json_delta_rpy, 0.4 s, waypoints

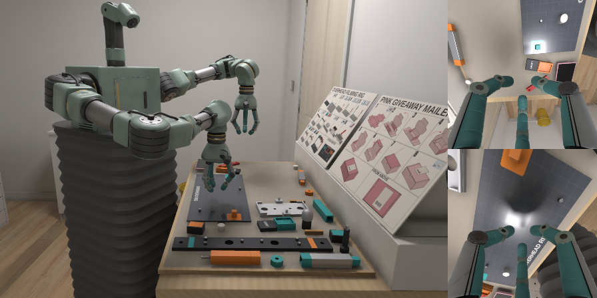R 415 44 75, -1 0 -100, -91 -41 1, 31, tips 0 -24 146, 21 12 146, -20 12 146. L 356 357 202, -1 0 -100, -54 -84 0, 36, tips 0 26 146, 22 -13 146, -23 -13 146. Base. Camera 935 -778 455, -50 83 -25, 86 52 1

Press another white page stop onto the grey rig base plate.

{"right": {"position": {"x": 92.2, "y": -119.5, "z": 4.3}, "rotation": {"roll": 0.0, "pitch": -0.4, "yaw": -31.8}, "thumb": {"thumb_x": 0.0, "thumb_y": 0.6, "thumb_z": -0.5}, "index": {"index_x": 0.0, "index_y": 0.1, "index_z": 0.0}, "middle": {"middle_x": -0.4, "middle_y": 0.1, "middle_z": 0.1}}, "left": {"thumb": {"thumb_x": 0.0, "thumb_y": 0.3, "thumb_z": 0.1}, "index": {"index_x": -0.2, "index_y": 0.1, "index_z": 0.1}, "middle": {"middle_x": -0.3, "middle_y": 0.1, "middle_z": -0.1}}}
